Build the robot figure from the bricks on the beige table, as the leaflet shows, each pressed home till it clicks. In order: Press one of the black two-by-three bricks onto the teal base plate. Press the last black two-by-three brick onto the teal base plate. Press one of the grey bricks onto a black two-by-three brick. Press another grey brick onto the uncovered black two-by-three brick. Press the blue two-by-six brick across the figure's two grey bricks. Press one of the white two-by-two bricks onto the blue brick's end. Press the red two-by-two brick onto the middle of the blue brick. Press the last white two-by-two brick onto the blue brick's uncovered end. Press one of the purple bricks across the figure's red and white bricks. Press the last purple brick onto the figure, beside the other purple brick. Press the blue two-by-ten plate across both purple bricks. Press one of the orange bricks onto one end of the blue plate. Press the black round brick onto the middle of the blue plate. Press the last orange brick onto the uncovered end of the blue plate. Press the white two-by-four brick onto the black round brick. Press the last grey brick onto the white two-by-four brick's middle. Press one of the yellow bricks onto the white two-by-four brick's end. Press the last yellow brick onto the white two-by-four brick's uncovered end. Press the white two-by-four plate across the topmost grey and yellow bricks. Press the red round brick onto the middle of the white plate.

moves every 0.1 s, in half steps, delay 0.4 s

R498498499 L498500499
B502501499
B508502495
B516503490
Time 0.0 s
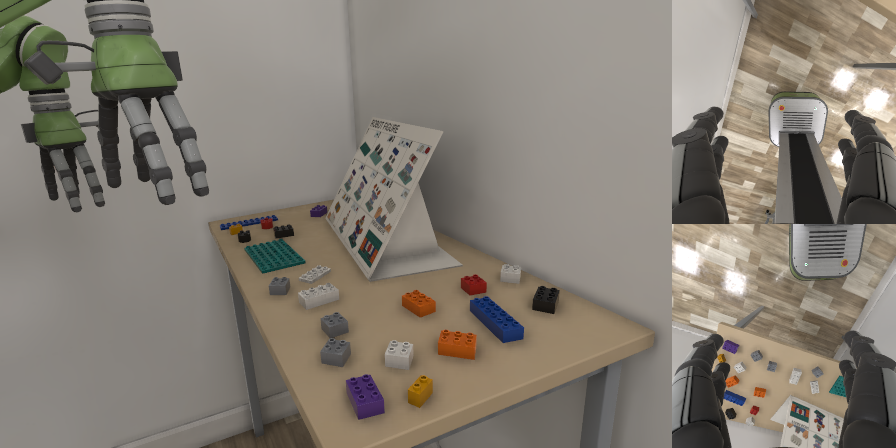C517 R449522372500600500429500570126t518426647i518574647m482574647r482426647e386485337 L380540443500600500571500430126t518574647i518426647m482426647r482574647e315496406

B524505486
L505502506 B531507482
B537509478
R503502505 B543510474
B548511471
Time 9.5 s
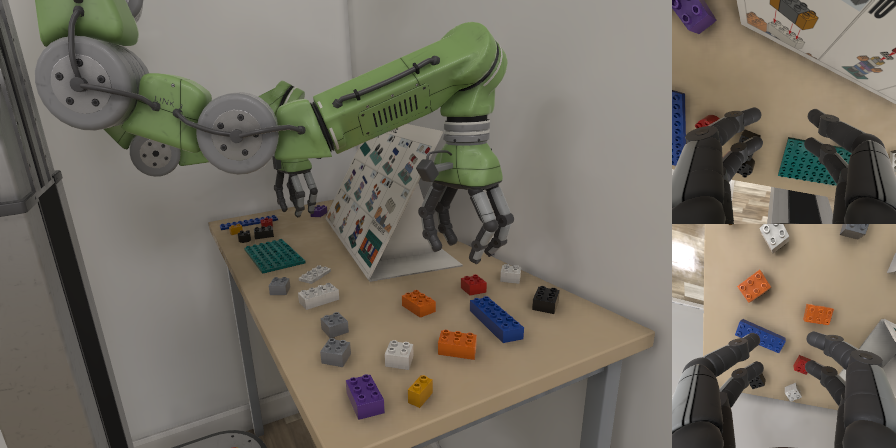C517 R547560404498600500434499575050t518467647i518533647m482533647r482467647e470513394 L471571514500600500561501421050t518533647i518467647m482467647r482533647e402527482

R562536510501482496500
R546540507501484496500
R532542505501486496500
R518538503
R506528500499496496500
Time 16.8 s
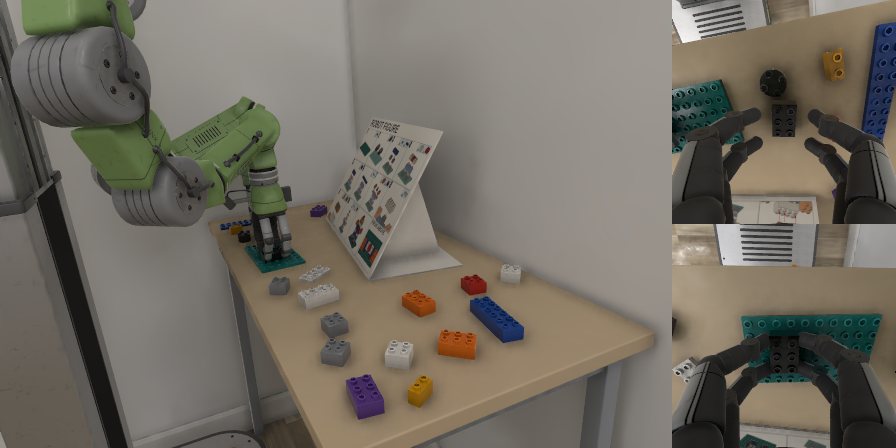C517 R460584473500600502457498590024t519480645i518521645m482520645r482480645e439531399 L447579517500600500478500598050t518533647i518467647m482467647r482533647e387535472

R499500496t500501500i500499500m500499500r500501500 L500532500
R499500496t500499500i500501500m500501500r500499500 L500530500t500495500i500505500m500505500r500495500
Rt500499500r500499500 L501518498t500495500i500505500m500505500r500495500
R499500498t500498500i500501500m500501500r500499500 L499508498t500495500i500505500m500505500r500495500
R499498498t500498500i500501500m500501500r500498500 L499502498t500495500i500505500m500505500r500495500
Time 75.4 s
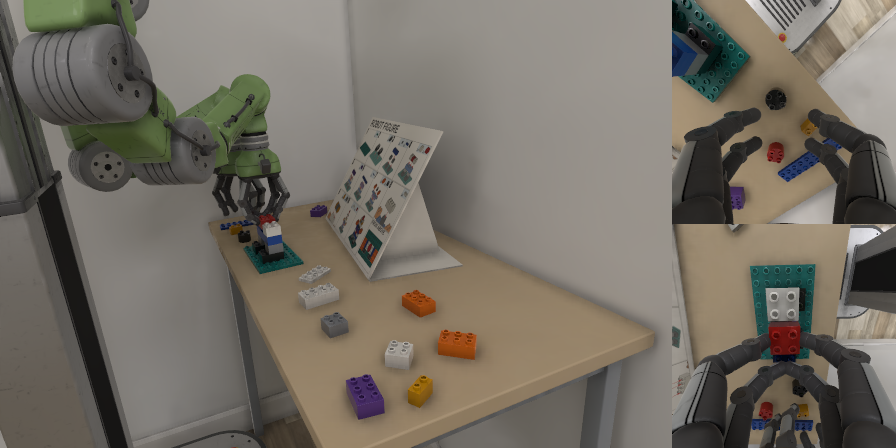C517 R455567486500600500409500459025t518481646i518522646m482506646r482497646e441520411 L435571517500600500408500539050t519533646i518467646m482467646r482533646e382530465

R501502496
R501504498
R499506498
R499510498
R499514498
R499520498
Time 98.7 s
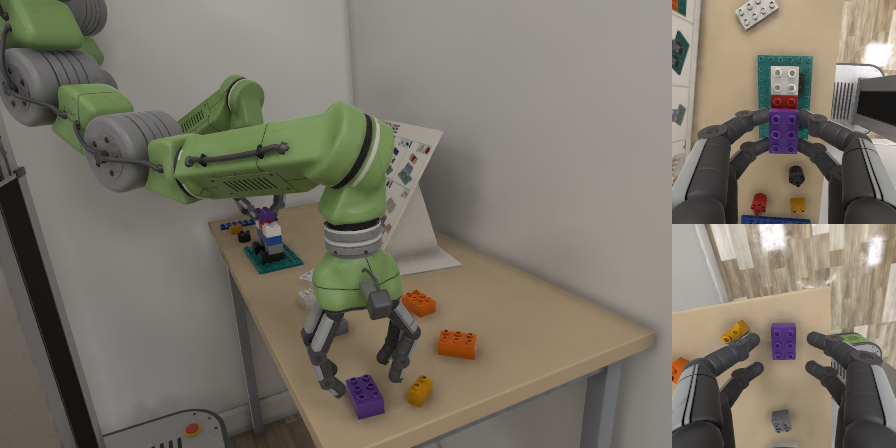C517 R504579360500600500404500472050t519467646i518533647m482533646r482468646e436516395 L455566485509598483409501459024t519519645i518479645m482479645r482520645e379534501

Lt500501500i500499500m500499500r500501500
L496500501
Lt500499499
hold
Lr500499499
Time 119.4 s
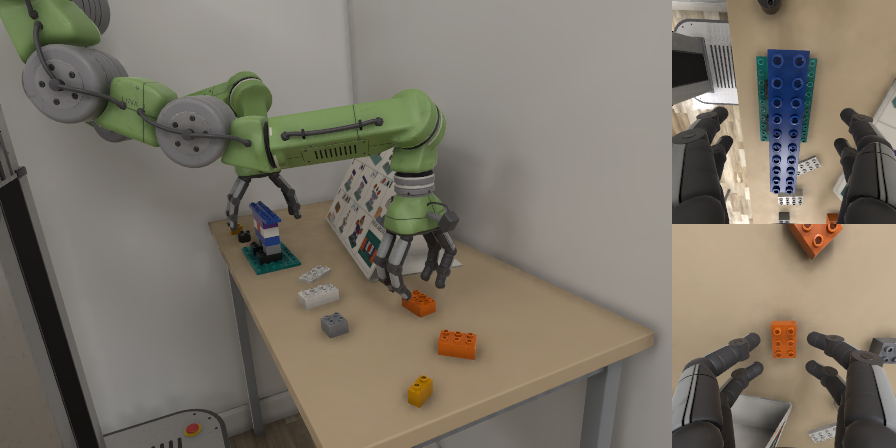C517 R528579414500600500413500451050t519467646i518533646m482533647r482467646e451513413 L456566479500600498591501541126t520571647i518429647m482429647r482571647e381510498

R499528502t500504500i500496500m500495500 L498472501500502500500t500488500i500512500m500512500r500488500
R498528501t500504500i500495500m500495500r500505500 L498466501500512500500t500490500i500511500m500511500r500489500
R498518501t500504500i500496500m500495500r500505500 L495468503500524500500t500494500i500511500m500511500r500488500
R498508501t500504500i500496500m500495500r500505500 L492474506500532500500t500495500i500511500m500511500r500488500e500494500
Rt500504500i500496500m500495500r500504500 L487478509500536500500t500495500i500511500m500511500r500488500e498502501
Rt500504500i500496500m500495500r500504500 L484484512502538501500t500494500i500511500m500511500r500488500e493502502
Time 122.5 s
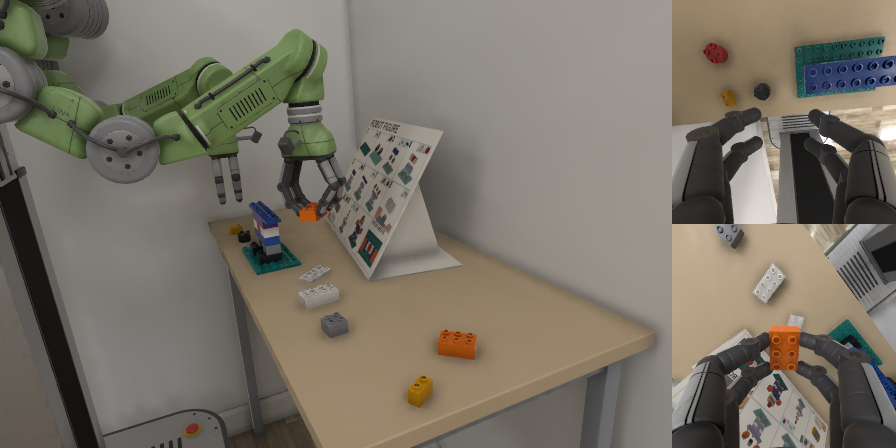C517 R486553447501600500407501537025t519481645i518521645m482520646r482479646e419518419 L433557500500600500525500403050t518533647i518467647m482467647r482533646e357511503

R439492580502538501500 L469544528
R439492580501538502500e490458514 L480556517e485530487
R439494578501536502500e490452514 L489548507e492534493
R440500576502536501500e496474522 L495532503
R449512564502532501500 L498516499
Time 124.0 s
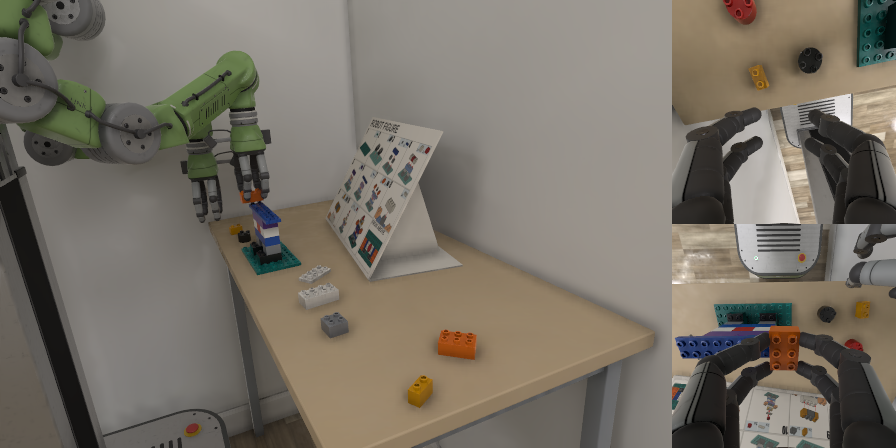C517 R449555494500600499459501591025t519481645i518521645m482520646r482479646e413513429 L416572515500600500519500402050t518533647i518467647m482467647r482533646e341520497

hold
hold
R501500498
L501500498
R499500498 L501500496
R499500498
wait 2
R500500500500496500500
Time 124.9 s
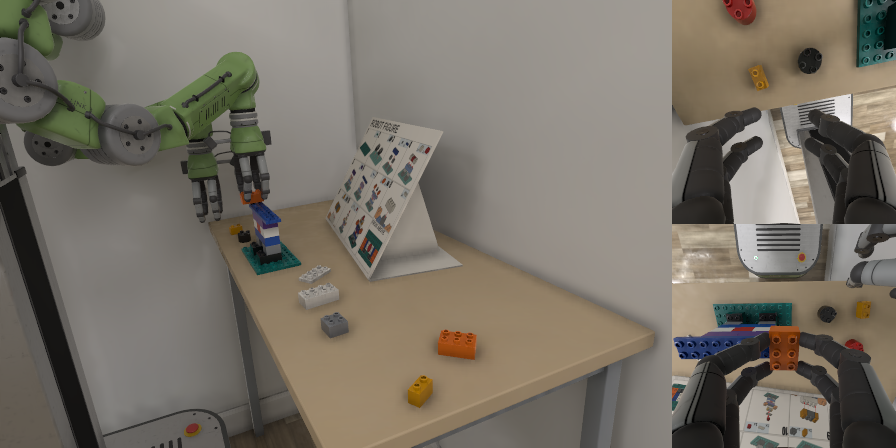C517 R449556494500600500459500591025t519481645i518521645m482520646r482479646e413514429 L416572515500600500519500402050t518533647i518467647m482467647r482533646e342520497

R502502501500494500500
R502504501500496500500
R501504498
R499504498
R499504498
R499508498
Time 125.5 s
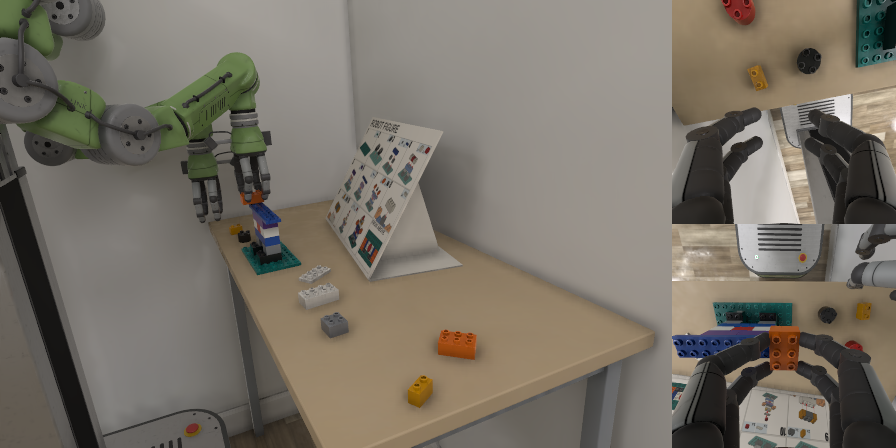C517 R450556494500600500457500590025t519481645i518521645m482520646r482479646e413514429 L416572515500600500519500402050t518533647i518467647m482467647r482533646e342520497

R499512498
R499514498500500500500
R499516498
R499514498
R499512498500500500500t499531484i501455472m501455472r501546471
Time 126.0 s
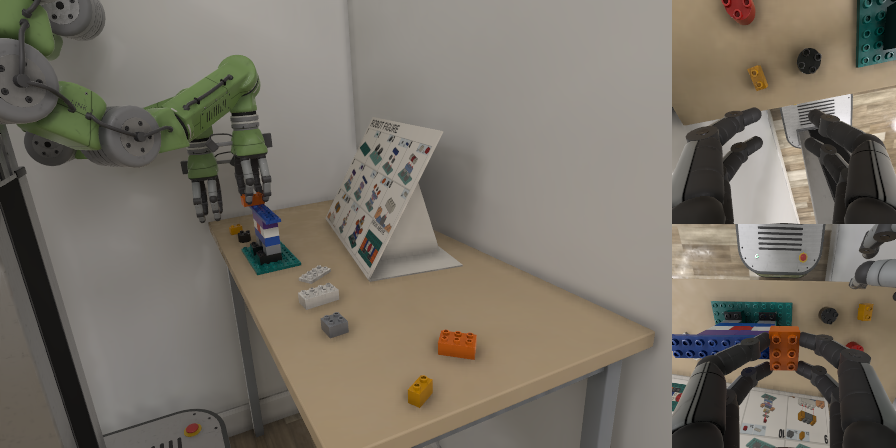C517 R450558494500600500456500590025t519481645i518521645m482520646r482479646e413514429 L416572515500600500519500402050t518533647i518467647m482467647r482533646e342520497

hold
hold
R499506498t500516493i500474489m500474489r500526489
R499500498t501500500i500499500m500499500r500501500
R499498498t500499500i500501500m500501500r500499500
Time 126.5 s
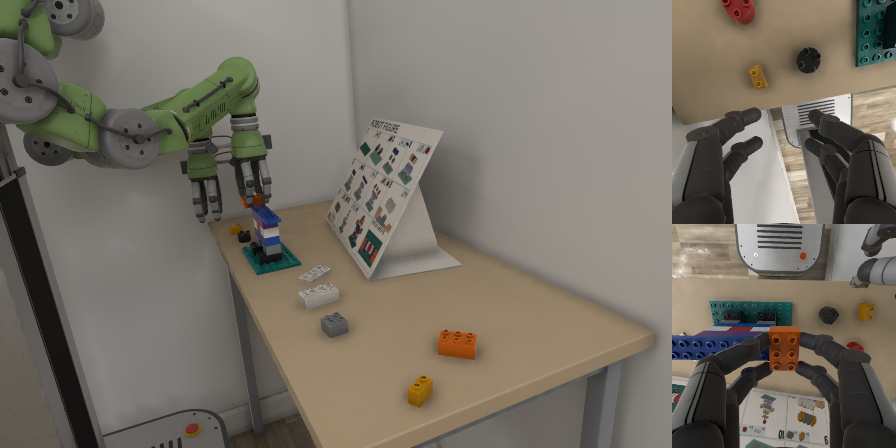C517 R450558494500600501456500590025t519481645i518521645m482520646r482479646e413515429 L416572515500600501519500402050t518533647i518467647m482467647r482533646e342520497

Rt500499500i500501500m500501500r500499500
Rt500499500i500501500m500501500r500499500
R499498498t500498500i500501500m500501500r500499500
R498492499t500490500i500508500m500510500r500491500
R500482500t499490501i500510500m500513500r500491500
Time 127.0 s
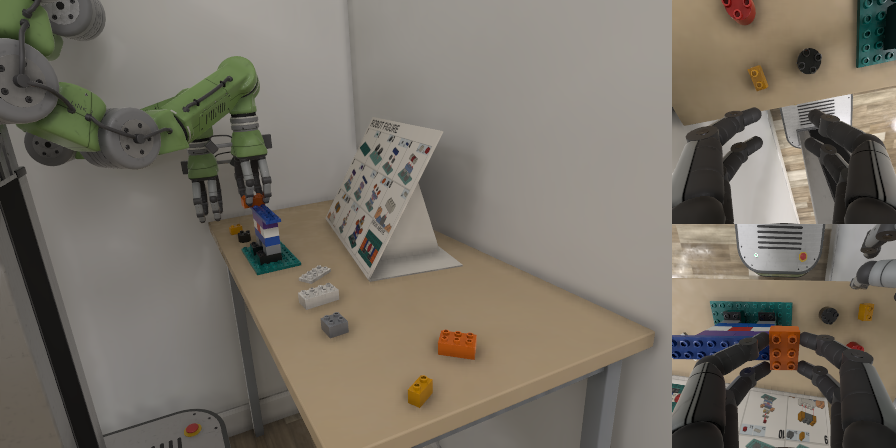C517 R450558494500600500456500590029t519479646i518523646m482522646r482477646e413515429 L416572515500600500519500402050t518533647i518467647m482467647r482533646e342520497

R503468497i500507500m500509500
R508458494500498500500m500503500
R524462484 L507500496500504500500
R542472473500498500500 L521500494500512500500
R560484461500496500500 L538504491500522500500
R574494453500494500500 L554508487500530500500
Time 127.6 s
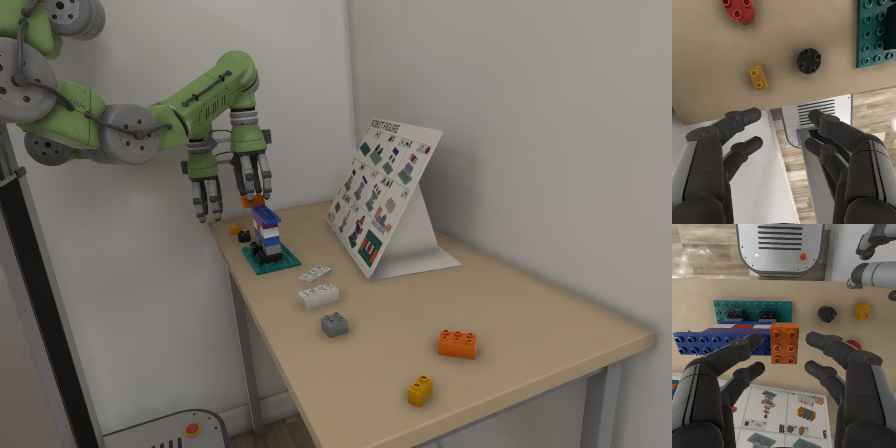C517 R450554494500600500456500590048t519468646i518532646m482533646r482468646e413513429 L416572515500600500519500402050t518533647i518467647m482467647r482533646e342520497

R584502448500494500500 L557516486500532500500
R584506448498496499500 L547524489498528499500
R579512451498496499500 L527526493498518499500
R572516455501496498500 L512522495501510498500
R560524460501496498500e522502496 L501514498
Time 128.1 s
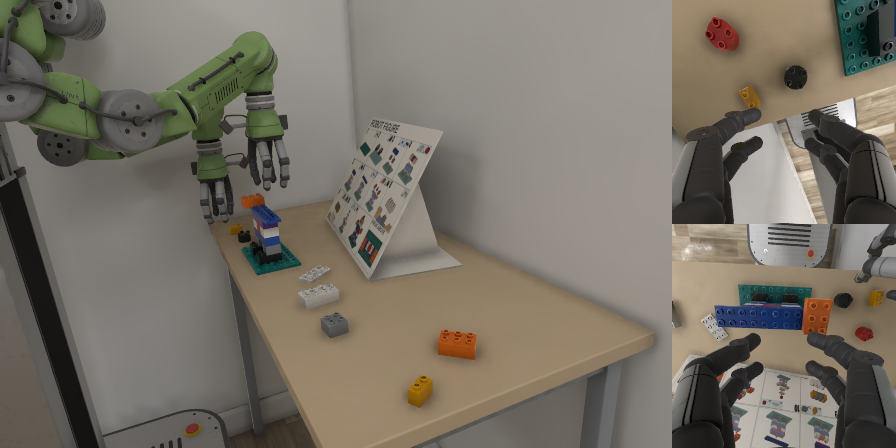C517 R461548487500600501453500588049t518468646i518533646m482533646r482467646e416508428 L422572514500600500507500400050t518533647i518467647m482467647r482533646e349521500

R547530468499496498500
R536538477499496498500
R524544484
R511538491
R503526497
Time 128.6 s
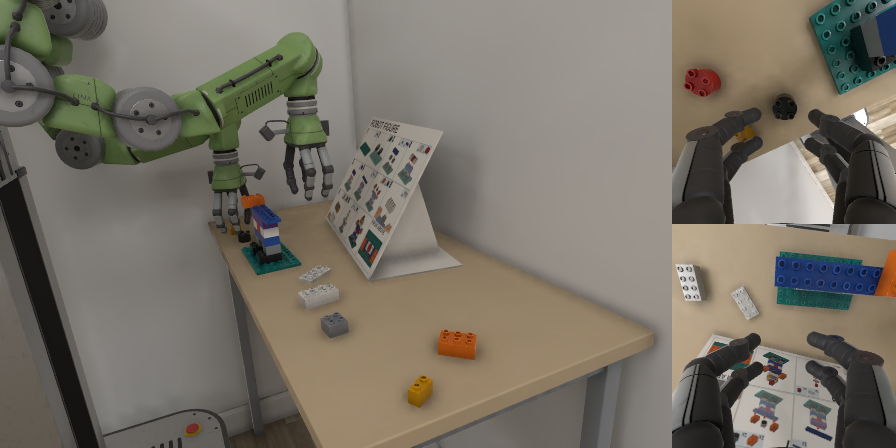C517 R483551474499600501449499586049t518468646i518533646m482533646r482467646e425508428 L431579512499600500488500401050t518533647i518467647m482467647r482533646e355524501

R498512499
hold
hold
hold
R507502485 L499516498t500497500i500503500m500503500r500497500
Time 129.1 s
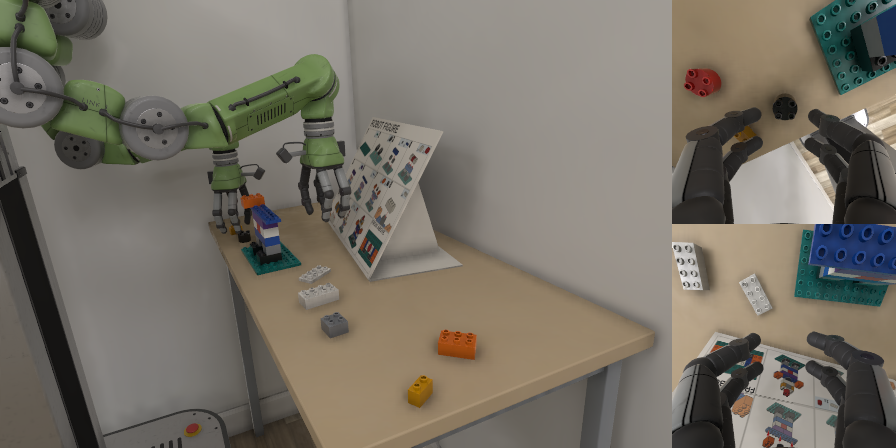C517 R490562469499600500447500585049t518468646i518533646m482533646r482467646e427512427 L431579512500600500488500401050t518533647i518467647m482467647r482533646e355524501

R514504469 L499530496t500495500i500505500m500505500r500495500
R525508443500502500500 L499528498t500495500i500505500m500505500
R536512421501508498500 L499520498t500495500i500505500m500505500r500495500
R543514406501520498500 L498510499t500495500i500506500m500506500r500495500
R544514402500530500500 L498502499t500495500i500506500m500506500r500495500
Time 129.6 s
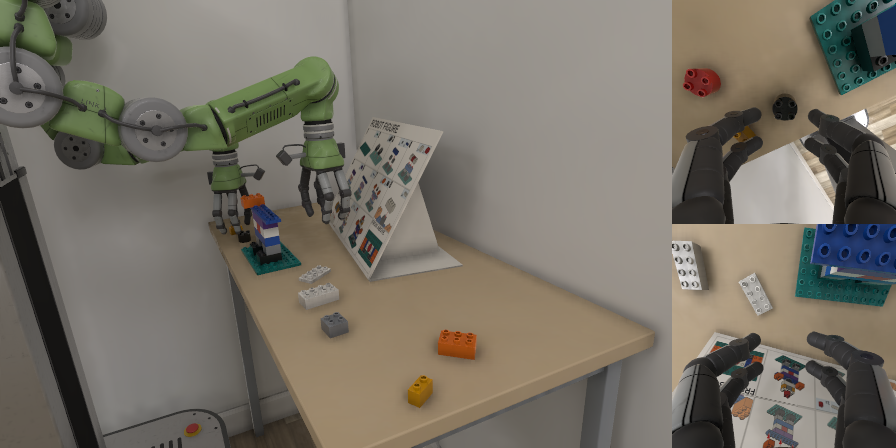C517 R491563468500600500447500585049t518468646i518533646m482533646r482467646e427512427 L431580512500600500488500401049t518533647i518468647m482468647r482532646e355524501

R546514401498534499500 L498500499t500495500i500506500m500506500r500495500
R548516402498534499500 Lt500495500i500506500m500506500r500495500
R550518402500536500500 Lt500499500i500501500m500506500r500495500
R550518404498536499500 Lm500506500r500495500
R551518405498536499500 Lt500500499m500506499r500495500
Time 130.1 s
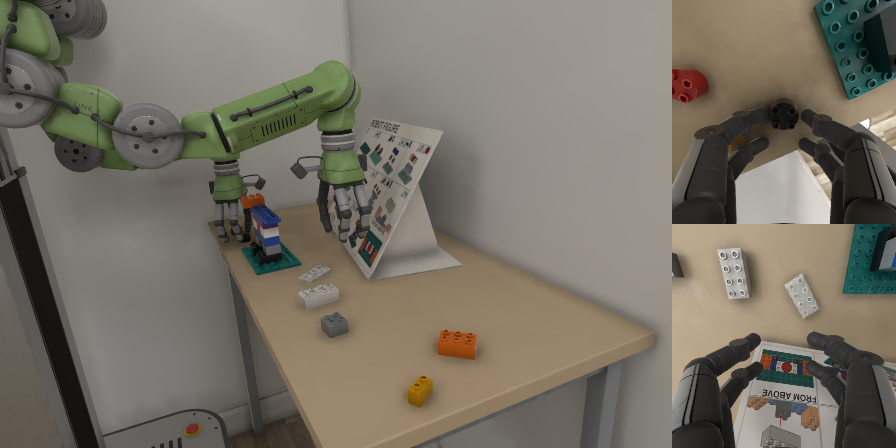C517 R501566447500600501460499592049t518468646i518533646m482533646r482467646e429514421 L431585511500600500488500401033t518525647i518476647m482476647r482525646e355525501

R555518406499536498500 Lm500506499r500495500
R555514406499536498500 Lm500505500r500495500
R555512406498534499500 Lm500504500r500495500
R555510406498534499500 Lt500501500m500504500r500495500
R555506408499534498500 Lm500505500r500495500
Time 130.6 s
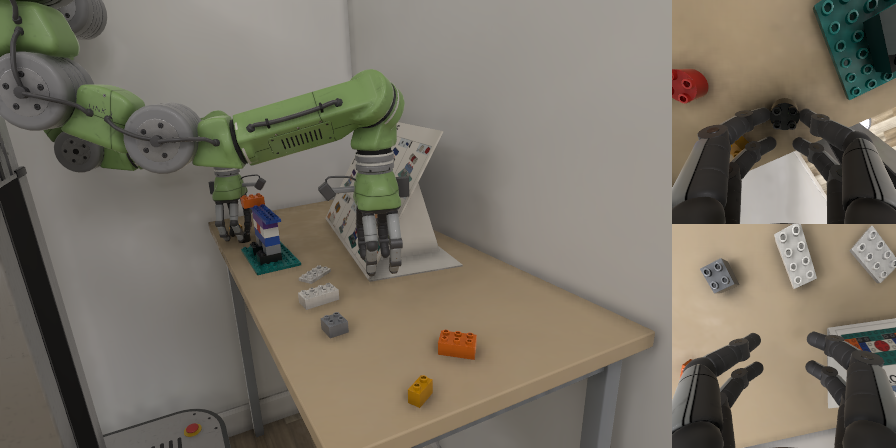C517 R515572420499600501492499600049t518468646i518533646m482533646r482467646e439514414 L431585511500600500488500401030t518523647i518477647m482485647r482518647e354525501

R551506415499528498500 Lr500495500
R543508427499518498500 Lm500505500r500495500
R527512452499508498500 Lr500495500
R513514477 Lt500487496i500520493m500518491r500482491
R504508495 Lt500473489i500538480m500534476r500466476
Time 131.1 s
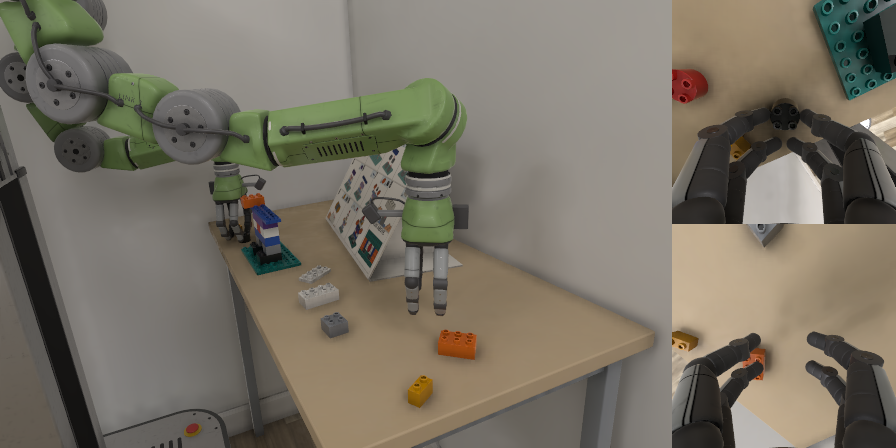C517 R531576394499600501525499597049t518468646i518533646m482533646r482467646e455510404 L431585511500600500488500401031t518524646i518477647m482491646r482510647e354525501

R499500502499500498500 Lt500465482i500547469m500543463r500457463
hold
Lt500466482i500546470r500458465
L498496499
L498488499
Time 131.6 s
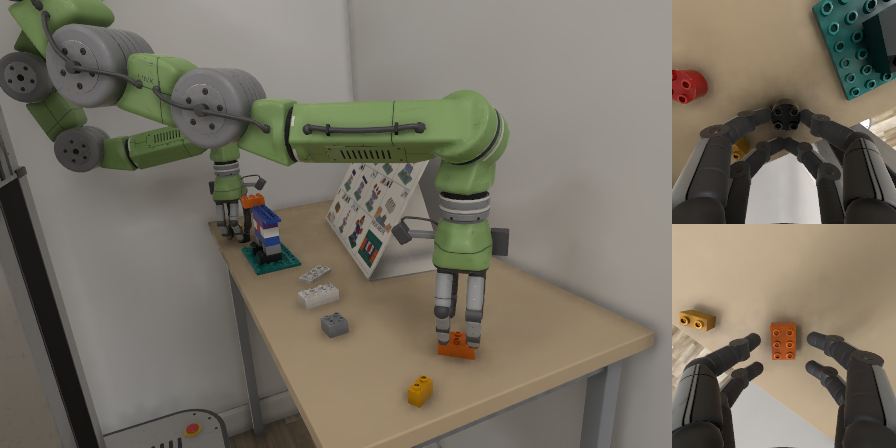C517 R538579382499600501533499594049t518468646i518533646m482533646r482467646e464505398 L431585511500600500488500401026t518522646i518481646m482495646r482505646e354525501

L498470501498496499500
L500450500498492499500
L501430496500486500500
L505414491499480502500
L508412486499478502500
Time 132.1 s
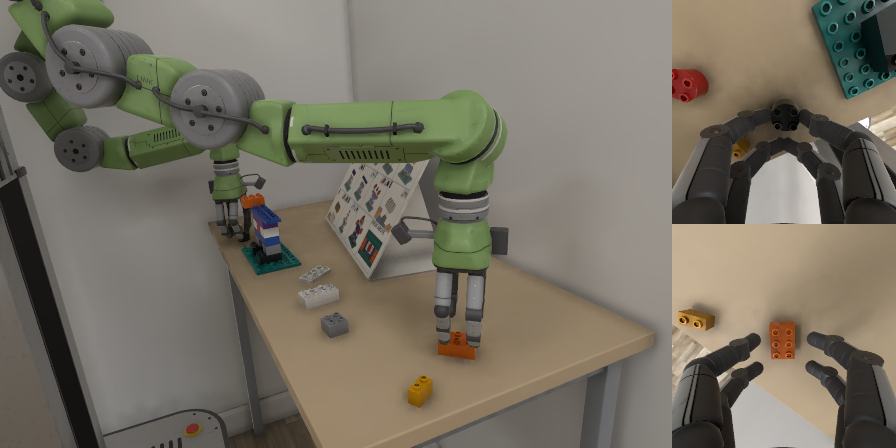C517 R538579382500600500533500594049t518468646i518533646m482533646r482467646e463505399 L431585511500600500488500401024t518521646i518481646m482496645r482505645e354525501

Re502502501 L512420481500478500500e524462505
L514434473500482500500
L518446468499484502500
L521458465499484502500
L525466459500484500500
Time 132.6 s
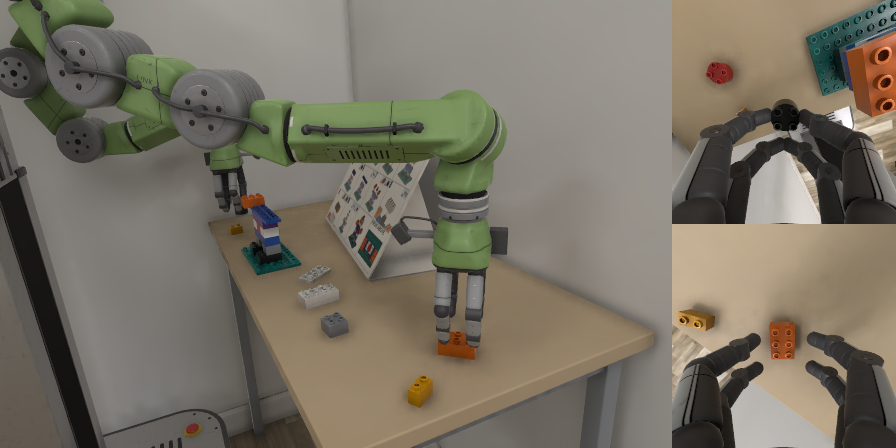C517 R538579382500600500533500594049t518468646i518533646m482533646r482467646e463505399 L432565509500600500502500400024t518521646i518481646m482496645r482505645e357519502

L530478448500484500500
L537486440500482500500
L544492430498480499500
L546500424498478499500
L538512434498480499500
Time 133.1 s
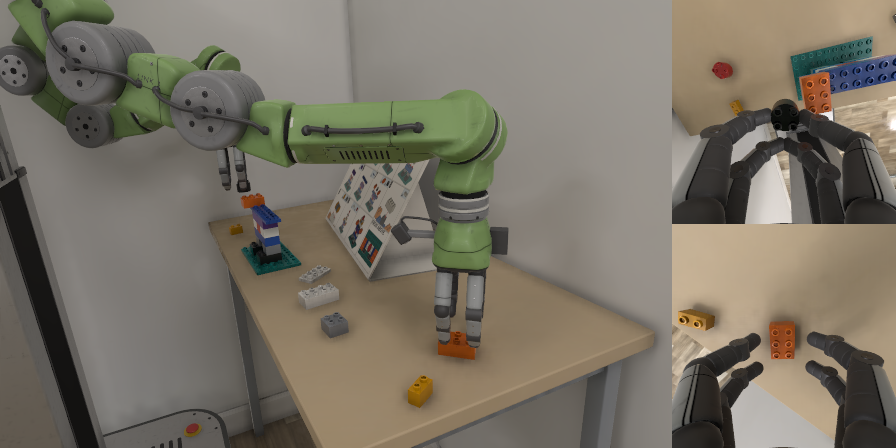C517 R538579382500600500533500594049t518468646i518533646m482533646r482467646e463505399 L438552501500600500517500402024t518521646i518481646m482496645r482505645e365512503

L528522450499484498500
L514526473
L503524490499496498500
L498516499
L498510501
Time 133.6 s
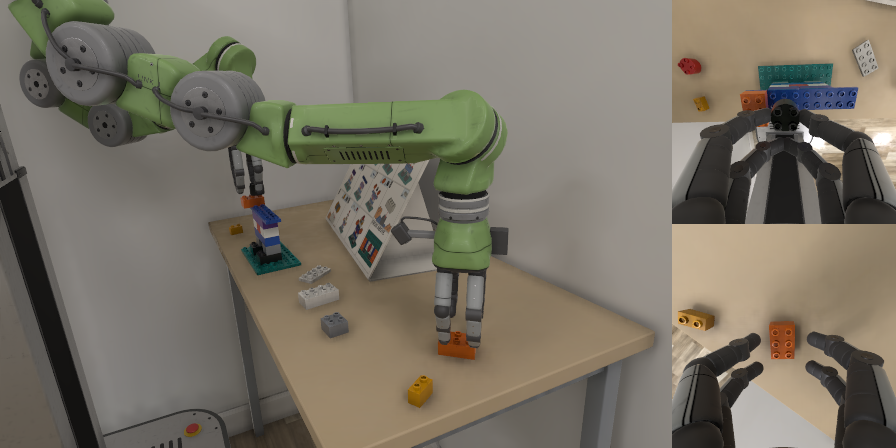C517 R538579382500600500533500594049t518468646i518533646m482533646r482467646e463505399 L450550481499600500537501407024t518521646i518481646m482496645r482505645e380513499

hold
hold
L498500501
hold
hold
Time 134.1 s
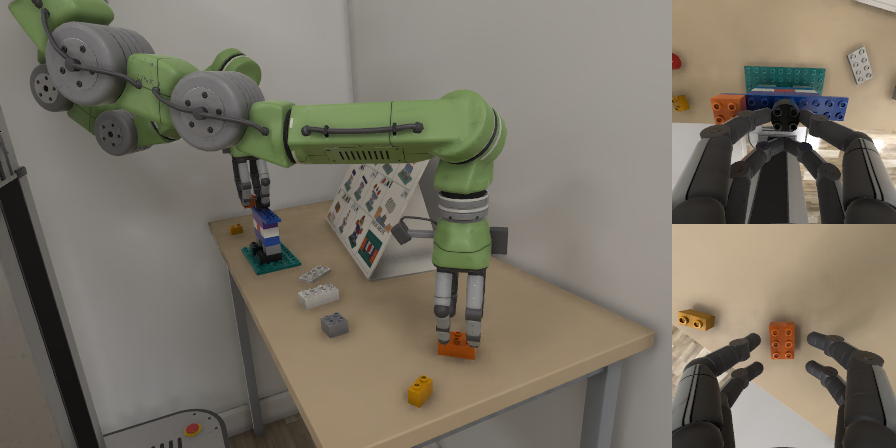C517 R538579383500600500533500594049t518468646i518533646m482533646r482467646e463505399 L452556477500600500541500409024t518521646i518481646m482496645r482505645e382518497

hold
hold
hold
R497498503 L497500503
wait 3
L496500501
L495502503500502500500
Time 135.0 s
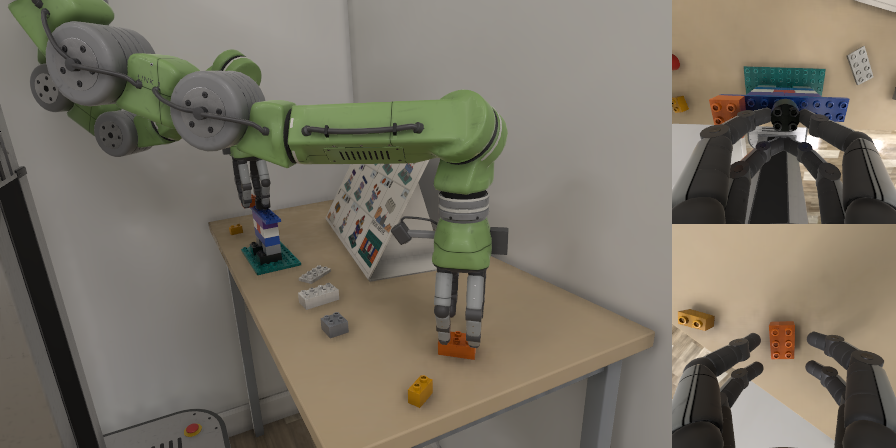C517 R538579383500600500533500594049t518468646i518533646m482533646r482467646e463506399 L452556477500600500541500409024t518521646i518481646m482496645r482505645e382518498

hold
L498502501e499494502
L498504501e499496502
L498506501498500499500e501502502
L498510501e501506502
R498496499 L496514501
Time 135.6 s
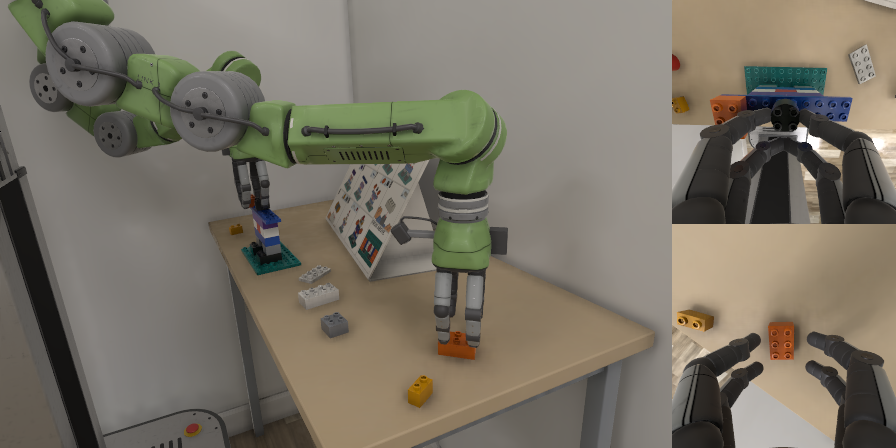C517 R538579383500600500533500594049t518468646i518533646m482533646r482467646e463506399 L452557478500600500540500408024t518521646i518481646m482496645r482505645e381518498

L496520501
L496522501
hold
L495518503
hold
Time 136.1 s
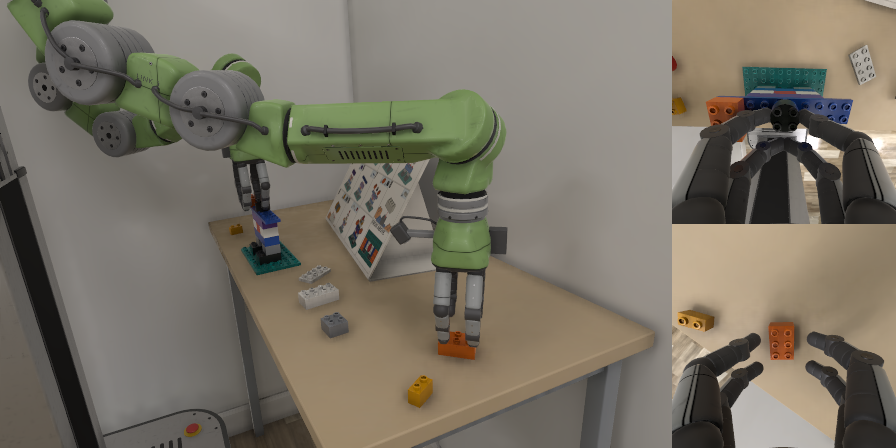C517 R538579383500600500533500594049t518468646i518533646m482533646r482467646e463505399 L452558478501600499540499408024t518521645i518481646m482496645r482505645e381518498

hold
R498514499t500505500i500496500m500495500r500504500 L495508503t500482493i500527489m500525485r500476486
R496528499500502500500 L495500503t500499500i500501500m500501500r500499500
R496526499t500505500i500496500m500495500r500504500 L498500501t500501500i500499500m500499500r500501500
R498514499t500505500i500496500m500495500r500504500 L496500501t500501500i500499500m500499500r500501500
R496506501t500505500i500496500m500495500r500504500 Lt500501500i500499500m500499499r500501499
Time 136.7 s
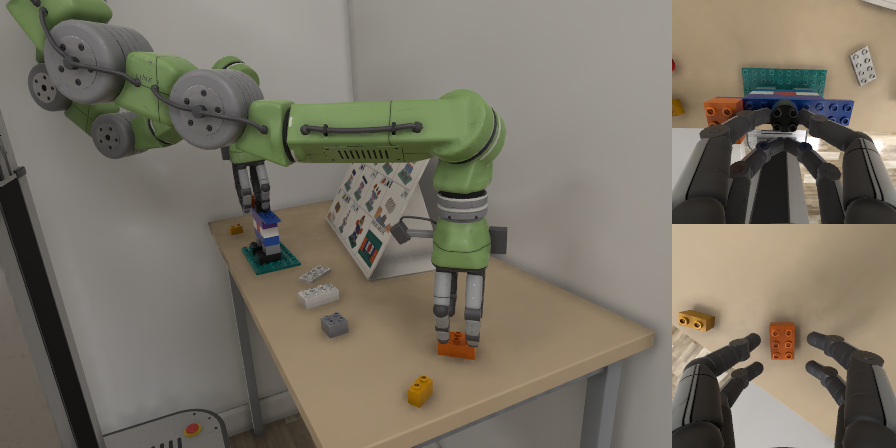C517 R538579383500600500533500594049t518468646i518533646m482533646r482467646e463505399 L452559478502600500540499409024t518521645i518481645m482496645r482505645e380519498

R496500501t500505500i500496500m500495500r500504500 L496496501t500502500i500499500m500498499r500501499
Rt500505500i500496500m500495500r500504500 L498490501t500509500i500492500m500488500r500512500
Rt500505500i500496500m500495500r500504500 L498482501t500516500i500486500m500477500r500523500
Rt500502500i500496500m500495500r500504500e502500501 L495470503500496500500t500512501i500489501m500477501r500522501e500472500
Rt500499500i500501500m500501500r500501500 L488460505500490500500t500505501i500495501
